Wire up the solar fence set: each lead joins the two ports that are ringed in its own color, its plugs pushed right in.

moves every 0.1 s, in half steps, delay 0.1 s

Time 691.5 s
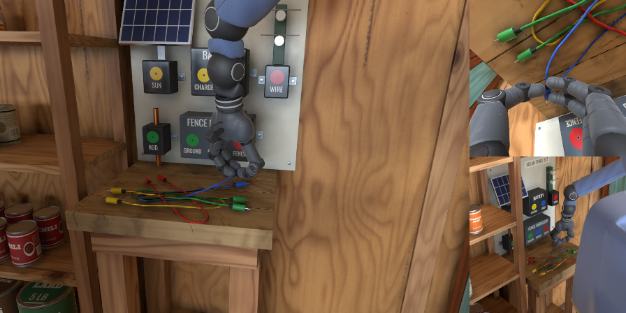C517 R496564438509596527417493555003t500484659i515506659m485513662e546423343

R433460550497452492500t500519487i500486492m500481489e457476545
R436472555498456493500t500520487e454482547
R449482553500460494500
R471494541501474496500t500519487m500482490
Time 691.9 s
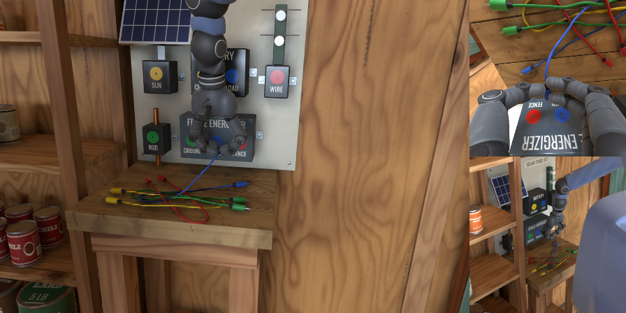C517 R483556449505596527403498523002t500484660i515505659m485513661e536418352

R490500529501486499500t500516490i500490494m500485492
hold
R499498501
hold
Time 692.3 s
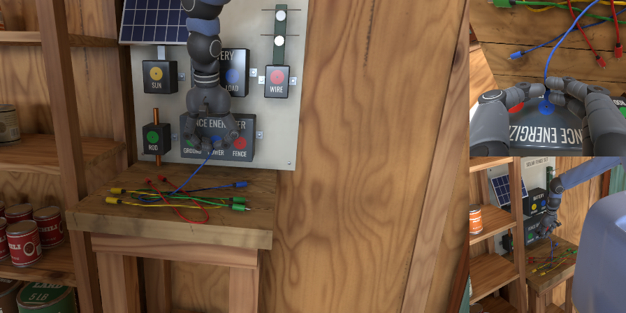C517 R482556454503596528401500514002t500484660i515505660m485513662e535418354

hold
R497498500
hold
hold
R497498500
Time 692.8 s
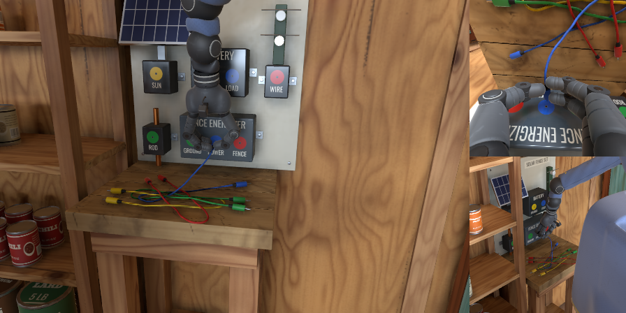C517 R481556454503596528401499514002t500484660i515505660m485513662e535418354

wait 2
R499498499
hold
R496496499504504498500
R494492500514512497500
R494490500515514498500
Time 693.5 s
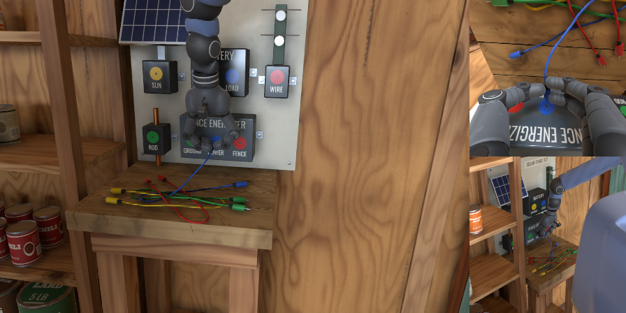C517 R481556455506594532402500518002t500484660i515505660m485513662e535419353

R497494506
R499496510
R499498513
R498498511
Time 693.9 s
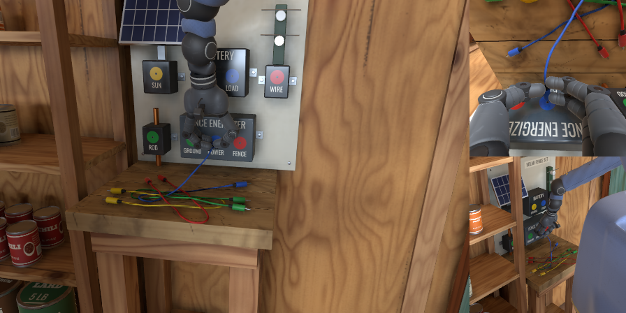C517 R481556457507593535402499521002t500484660i515505660m485513662e535419354

R499496510
R499496510501500499500
R501498511t500517488i500489493m500483491
R501496514t500519487i500488492m500482490
